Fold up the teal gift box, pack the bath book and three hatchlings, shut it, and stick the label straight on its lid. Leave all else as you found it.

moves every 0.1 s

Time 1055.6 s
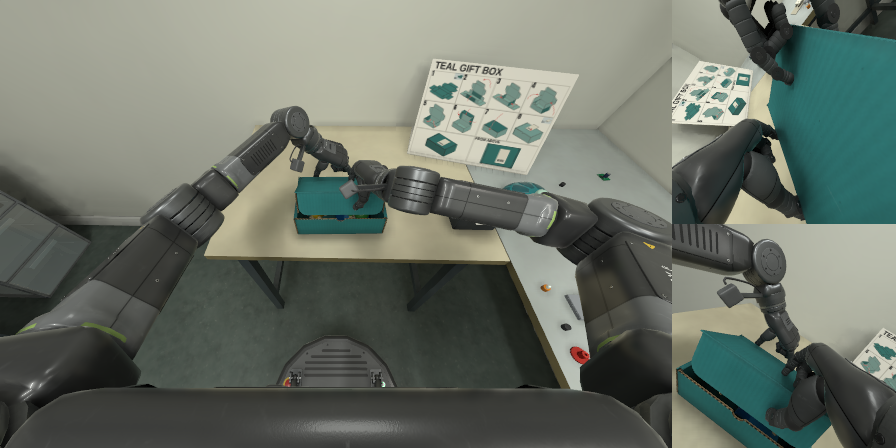C556 R513607346474594522484474595035t515509625i515576625m506544569r490540563l479539556e606574293 L500623378499598521400500499071t514512623i514397624m507456574r490460566l478461559e435581306 E500552

R500514496505500499500t500510499m500500497r500500497l500501498 Lt502500500i504497500
R500514494507500499500t500508499i500501500l500501498
R500513493507500500500t500506499i500502500r500501498 Li504498500
R500509495505500500500t499505500r500501499
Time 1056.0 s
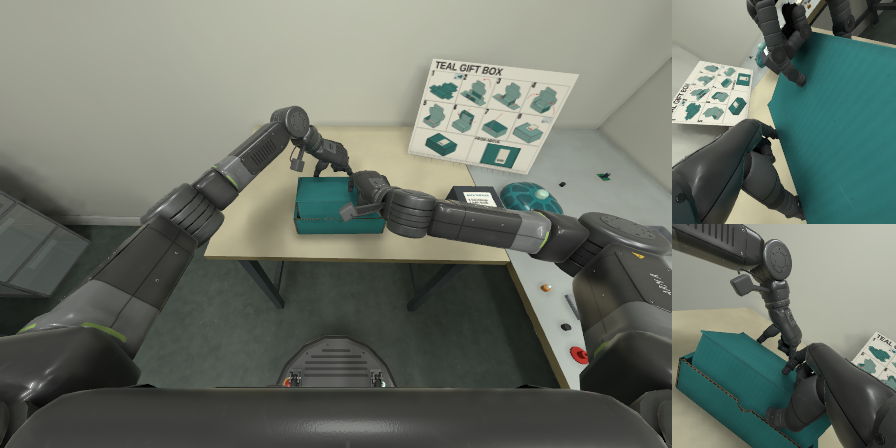C556 R513611344474592531483464592036t516510624i515578625m506544567r490541560l479540554e607579290 L500623378500598521400500499072t515512623i515395624m507456574r490460566l478461559e435581306 E500552

Rt499503500i500501500m500500502r500500501l500500501
Rr500500502l500500502
Rt499502500i500501500m500500503r500500502 Lt501499500
Rr500500502l501499502 Lt501497500
Rm500500502 Lt501496501
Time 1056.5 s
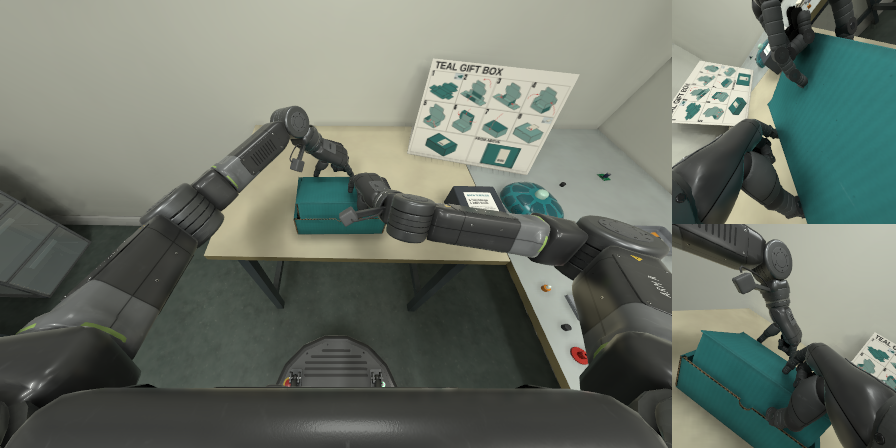C556 R513612343474591532483463592037t515510624i515580625m506544570r490541563l479539557e607580289 L500623378500598521400500499070t516510623i515394624m507456574r490460566l478461559e435581306 E500552

Rt499503500i500499500 Lt502497500
Rt499506500i500494500m500500499 Lt502498501
Rt499508500i500493500m500500497r500500498l500501498 Lt500499501
Ri501494500r500500497
Ri501496500m500500497l500500498 Lt500499500
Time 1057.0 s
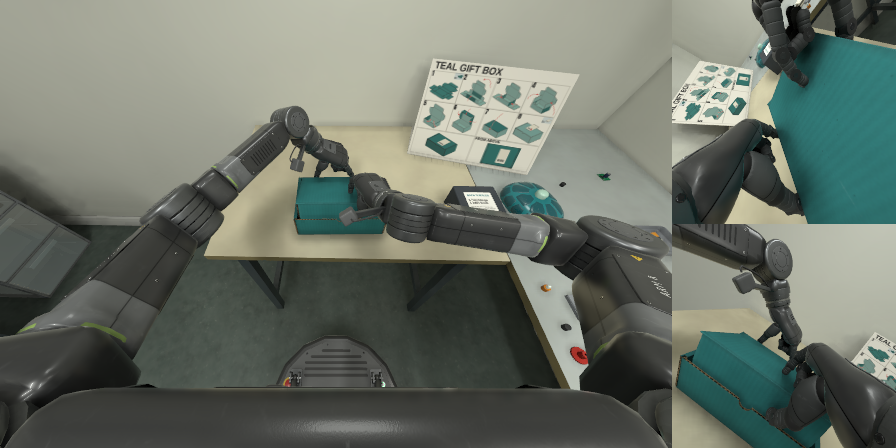C556 R513612343474591532483464592036t515510625i515578625m506544568r490541561l479540555e607580289 L500623378499598521400500499068t516508624i516394624m507456574r490460566l478461559e435581306 E500552

Rt499506500i500498500r499501498l500501498 Li502499500
Rt499505500i500499500m500500499l500501499
Rm500500501r500501500
Rm500500502r500500501l501499501
Ri500497500
Rt499506500i500496500 Li501500500
Rm500500499
Rr500500499
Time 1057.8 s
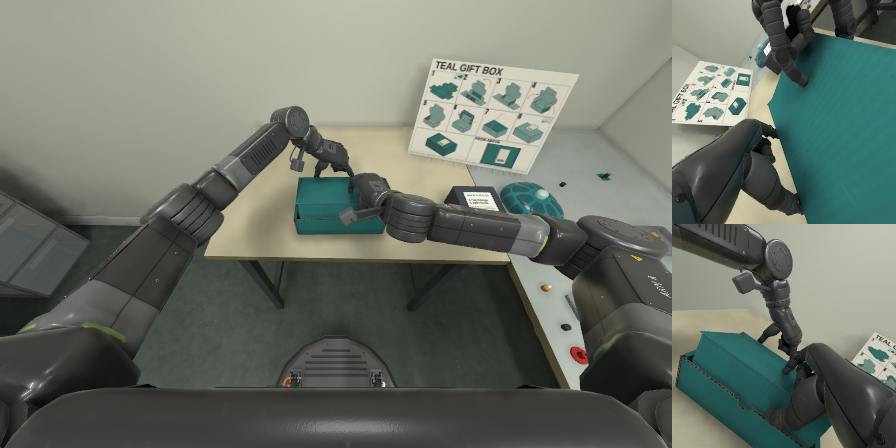C556 R513612343474591532483464592036t515510625i515578625m506544568r490541561l479540555e607580289 L500623378500598521400500499067t516508624i515395624m507456574r490460566l478461559e435581306 E500552

R500501501498500499500i500498500
R501503501491499499500i501498500e500490505
R501505501486499500500
R501506498485499500500
